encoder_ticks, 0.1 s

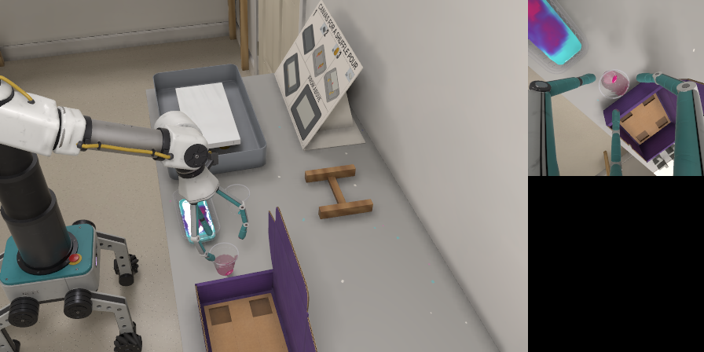R joints 72 68 -99 78 -105 53 -100, 547 -498 99, 22 -13 -97, 45 -86 22, 81, tips 0 -47 199, 41 23 199, -41 24 199. Torso joints 527. Base. Camera 491 -1323 1044, 14 73 -67, 98 -19 0
2863,2822,926,2940,856,2653,906,81,0,-47,199,41,23,199,-41,24,199,527,0,0,2048

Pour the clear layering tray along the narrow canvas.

2876,2821,934,2970,841,2700,1040,81,0,-47,199,40,23,199,-41,24,199,527,0,0,2048
